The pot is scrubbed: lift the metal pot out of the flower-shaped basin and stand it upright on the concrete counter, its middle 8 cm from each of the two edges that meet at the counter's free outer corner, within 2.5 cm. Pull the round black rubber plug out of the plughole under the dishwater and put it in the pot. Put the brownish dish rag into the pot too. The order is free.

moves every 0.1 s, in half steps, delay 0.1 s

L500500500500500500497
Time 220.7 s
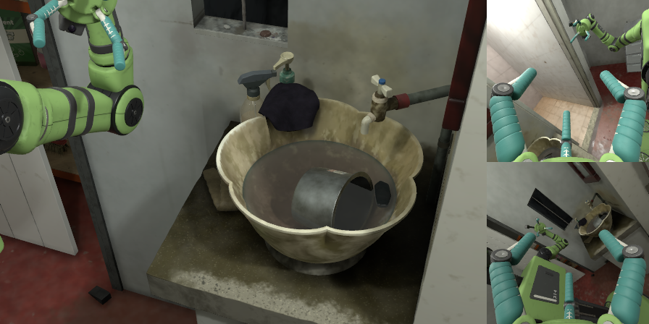C542 R457599300537507593587532463102e402656250 L448594411522507403402500478102e435660466

L514508501500496503500
L534522502502488507497
L561538504504478511500
L583552506506470515500
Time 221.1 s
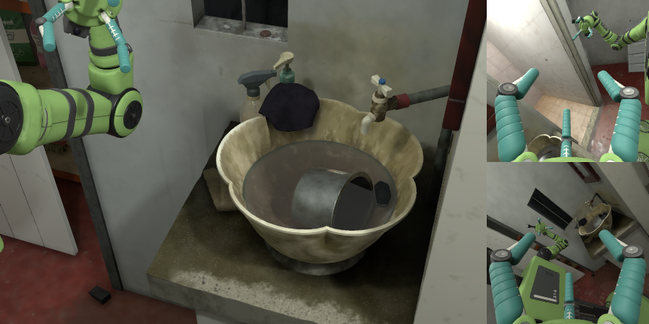C542 R457599300537507593587532463102e402656250 L451596411526508404403498474097e434661465

L597562508507464519500
L605568511509460520496
L604572516509458520500
L603574520509458520500
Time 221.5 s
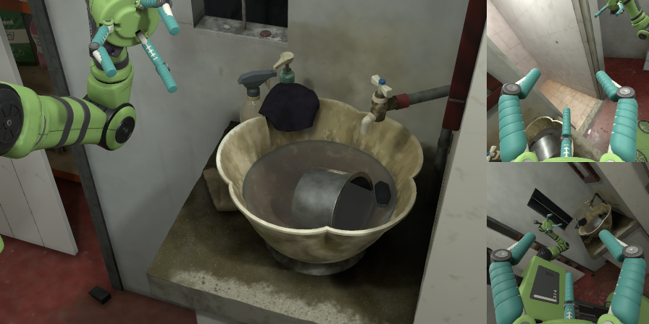C542 R457599300537507593587532463102e401656250 L468607412543516411411489455093e430666463

L599576525508458522500
L596576528508458522496
L593578532508458522500
L588578534509458520500
